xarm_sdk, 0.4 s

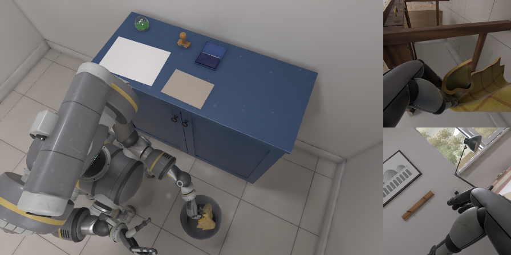R 508 -128 847, 70 69 17, 63 -71 30, 81, tips 13 -10 103, 18 89 104, 3 90 105, -11 90 102, -24 88 86. L 628 21 539, 76 7 -65, -9 100 0, 0, tips 13 -33 105, 14 -45 106, 5 -38 52, -8 -36 47, -18 -35 42. Camera 659 -44 1684, -22 35 -91, 90 44 -4
right.set_servo_cartesian([508.2, -128.1, 846.6, 60.5, -69.7, 162.7])
right.set_gripper_position(850)
right.move_thumb(12.5, -10.4, 103.3)
right.move_index(17.7, 89.0, 104.3)
right.move_middle(3.3, 89.6, 105.3)
right.move_ring(-10.5, 89.9, 102.2)
right.move_little(-23.7, 87.8, 85.8)
left.set_servo_cartesian([627.6, 20.6, 539.4, 179.9, 49.6, -175.2])
left.set_gripper_position(0)
left.move_thumb(13.0, -32.6, 104.7)
left.move_index(13.7, -44.8, 105.9)
left.move_middle(5.0, -37.8, 52.5)
left.move_ring(-8.4, -36.2, 46.9)
left.move_little(-18.2, -34.8, 42.4)

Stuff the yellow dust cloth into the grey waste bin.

right.set_servo_cartesian([508.3, -127.9, 846.0, 60.6, -69.8, 162.6])
left.set_servo_cartesian([624.0, 20.0, 475.1, 172.5, 41.6, -180.4])
left.move_thumb(18.9, -71.6, 78.6)
left.move_index(23.8, -5.1, 76.0)
left.move_middle(5.0, -37.8, 52.4)
left.move_ring(-8.5, -36.4, 46.8)
left.move_little(-17.6, -34.0, 43.0)
